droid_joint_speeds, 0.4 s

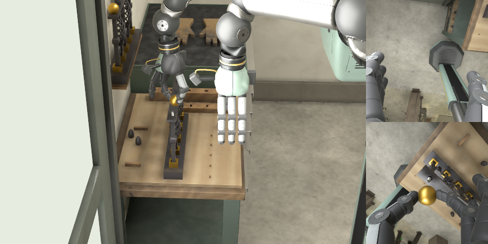R joints 109 7 -118 81 -62 28 -147, 557 3 1141, -8 9 -99, 69 -72 -13, 23, tips 0 -21 144, 23 77 145, 0 20 146, -23 78 144. L joints 155 58 -142 127 -78 28 -123, 408 339 1268, 0 0 -100, 0 -100 0, 126, tips 0 76 145, 23 -74 147, 0 -74 147, -23 -74 147. Torso joints 921. Base. Camera 479 1578 2025, 3 -85 -52, -100 -3 -1

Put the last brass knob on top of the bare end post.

[-0.09, -0.08, -0.05, -0.14, 0.05, -0.01, -0.03, 0.93, 0.000, 0.000, 0.000, 0.000, 0.000, 0.000, 0.000, 0.000, 0.000, 0.000, 0.000, 0.000, 0.00, 0.00, 0.00, 0.00, 0.00, 0.00, 0.00, 0.00, 0.000, 0.000, 0.000, 0.000, 0.000, 0.000, 0.000, 0.000, 0.000, 0.000, 0.000, 0.000, 0.000, 0.000, 0.000, 0.000]
